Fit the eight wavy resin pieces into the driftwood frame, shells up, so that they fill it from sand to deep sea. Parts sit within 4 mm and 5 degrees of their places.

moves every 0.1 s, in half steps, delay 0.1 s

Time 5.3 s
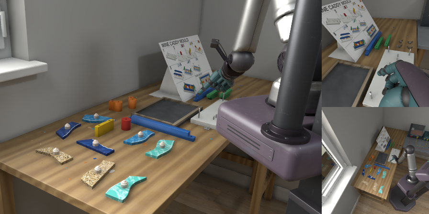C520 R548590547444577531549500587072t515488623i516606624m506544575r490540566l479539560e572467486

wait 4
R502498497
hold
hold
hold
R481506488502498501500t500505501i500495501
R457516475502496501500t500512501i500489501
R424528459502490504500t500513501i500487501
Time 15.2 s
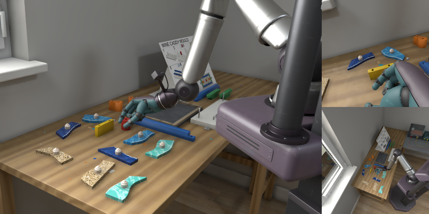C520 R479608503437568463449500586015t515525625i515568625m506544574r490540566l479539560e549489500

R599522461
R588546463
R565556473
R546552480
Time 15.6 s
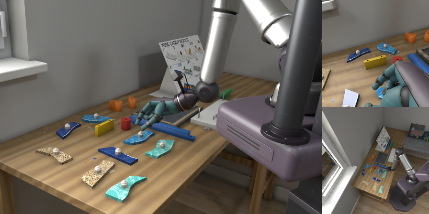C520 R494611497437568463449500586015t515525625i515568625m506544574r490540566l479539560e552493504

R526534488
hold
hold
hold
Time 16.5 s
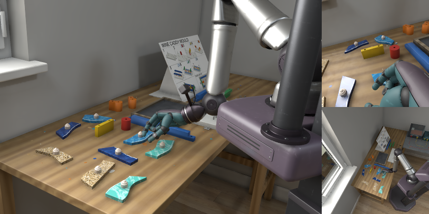C520 R495617493437568463449500586015t515525625i515568625m506544574r490540566l479539560e548500506

R404522450e421528464
R414526457
R441530470
R465530480
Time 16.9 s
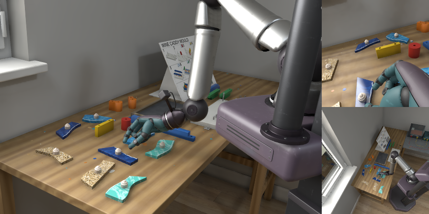C520 R479621486437568463449500586015t515525625i515568625m506544574r490540566l479539560e536505501

R485524490
hold
hold
hold
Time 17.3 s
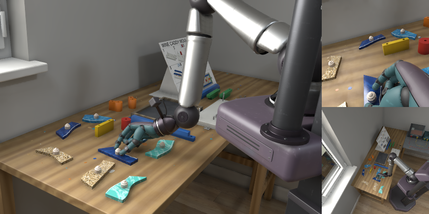C520 R476625484437568463449500586015t515525625i515568625m506544574r490540566l479539560e534508501

hold
Rt500506499i500496500
R503500499
Rt500506500i500496500
Ri500496500
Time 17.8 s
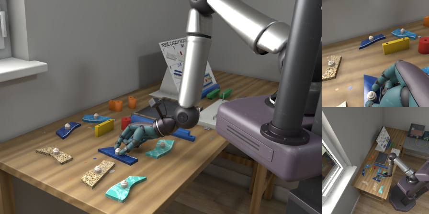C520 R476625484437568463449500586008t515531624i515564625m506544574r490540566l479539560e534508501

Rt500503500i500496500
Rt500499500i500495500
Rt500504499i500497499
R501500498t501508498i501493498m500500497r500500498l500500498
Rt501510497r500500497l501500497
Rt500510497i501493498m500500497
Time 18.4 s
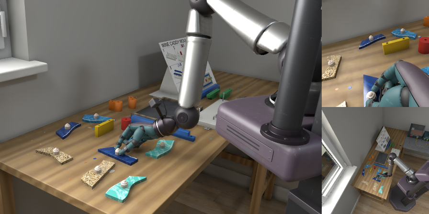C520 R476625484437568463449500586005t515532624i515561625m506544572r490540564l479539558e534508501

Ri501492498m500500497r500500497l501501497
Rm500500497r500500497
R503486499m500500497l500500498
R503462499t501508498m500500497r500500497l500500498
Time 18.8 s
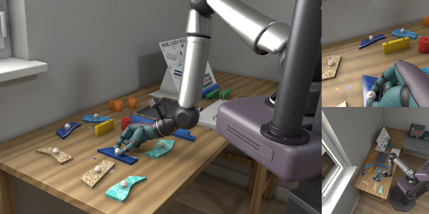C520 R476625484437568463449500586005t515533624i515562626m506544569r490540561l479540555e534508501

R504432505500510500500
R509408513500522500500m500500497r500501497l500501498
R513402532500536500500
R518412557500544500500m500500497l500501498
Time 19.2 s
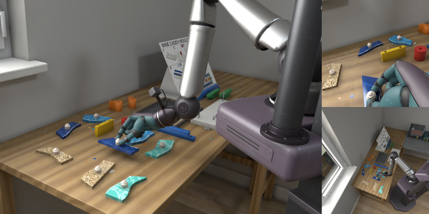C520 R476613487433568469458500591005t515533624i515562626m506544565r490540558l479541553e537496497

R522432581500548500500r499501499
R526456597500548500500
R529474607500548500500
R529488611500548500500m500501499r500501499l500501499
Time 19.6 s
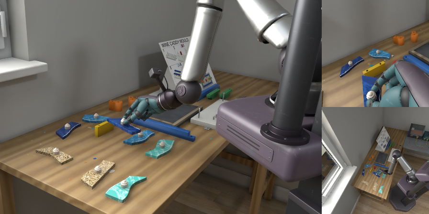C520 R480604502428568488483500599005t515533624i515562626m506544564r490541557l478541551e542487493

R529494614502548501500
R528498615502548501500
R529498614500548500500
R529498614500548500500
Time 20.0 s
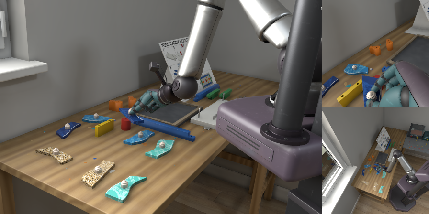C520 R484604521427568507510500600005t515533624i515562626m506545563r490542556l478542551e543487494

R528498613500548500500
R527498614500548500500
R527498614500548500500
R525498613500548500500
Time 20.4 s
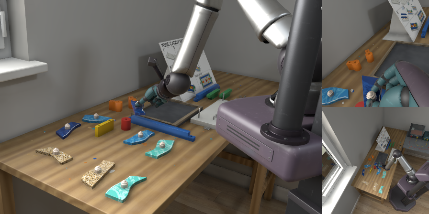C520 R489604541431568526536500593005t515533624i515562626m506545563r490542556l478542551e542488494

R526498612500548500500
R525498613500550500500
R525500613501550498500
R525508613501548498500
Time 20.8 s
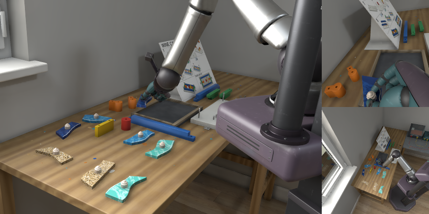C520 R493604560441568544560500580005t515533624i515562626m506545563r490542556l478542551e540491495

R523524605500548500500
R520546591500546500500
R516562565500540500500
R510570537500528500500
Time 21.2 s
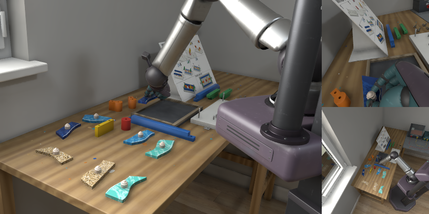C520 R496610576454568557578500562005t515533624i515562626m506545563r490542556l478542551e536502499

R506556513502516501500
R505534503502508501500
hold
hold
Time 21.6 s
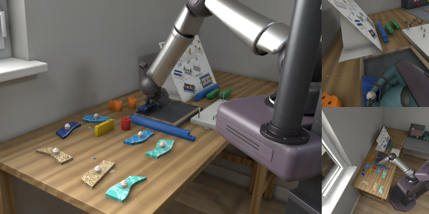C520 R497617578459568561583500556005t515533624i515562626m506545563r490542556l478542551e533510501

hold
hold
R498498496500506500500
R495500492500512500500
R495502492
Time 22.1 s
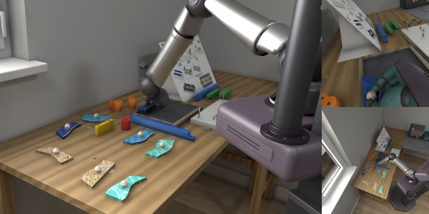C520 R497617578460568562584500554005t515533624i515562626m506545563r490542556l478542551e533511501

R499506494
R501510498
R503514499
R504516498
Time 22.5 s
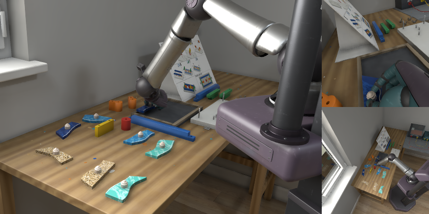C520 R496619578462568563586500552005t515533624i515562626m506545563r490542556l478542551e532513501

R502516497
R499512497
R497508498t502508498i501491497r500501500
R497506498
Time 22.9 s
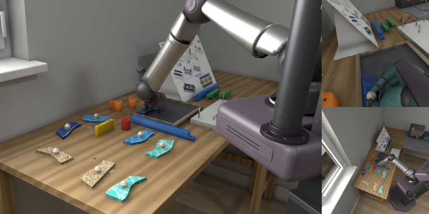C520 R496622578462568563586500552005t515533624i515562626m506545563r490542556l478542551e531515501

hold
hold
R501500498
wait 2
Rt501504499i501496499
R500498500t500499500i500499500
R500494500t500498500i500502500
R500486500t500496500i500504500
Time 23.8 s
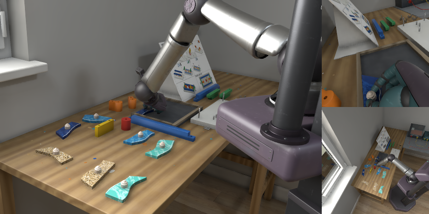C520 R496622577462568563586500552007t515532624i515562626m506545563r490543556l478542551e531515501

R499466497t500494500i500505500m500500502r500499502l500499501
R496442491m500498506r500499504l501497503
R477426469500496500500m500500506l500498504
R454424442500490500500m500500505r500499506l501498506
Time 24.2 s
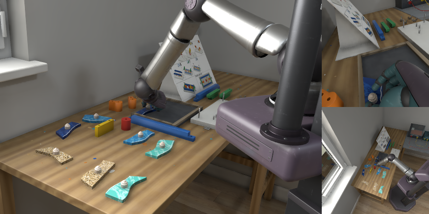C520 R495617577462568563586500552014t515526624i515568626m507544566r490542559l478540553e532509500

R431442415500486500500m500501504
R420464399500484500500m500500502r500499505l501500504
R414482393500484500500m500500502r500500502l500500502
R412492389500484500500m500500502r500500502
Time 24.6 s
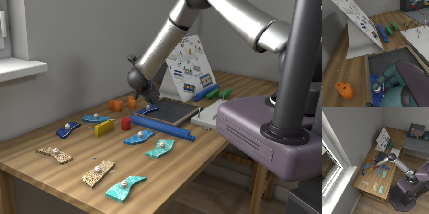C520 R484608564457568560581500558016t515526624i515568626m507545571r490540565l479539558e528503493

R412496389500484500500l500500501e454502449
R410500388500484500500m500500502e452506448
R410502388500484500500
R410506388500484500500
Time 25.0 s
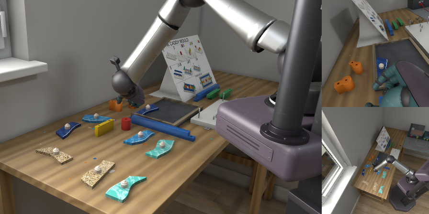C520 R468608546452568556576500565015t515526624i515568626m507544573r490541566l479539559e521503485

R412512389500484500500m500499501
R411518391500484500500
R416528394500484500500
R419534401501484503500
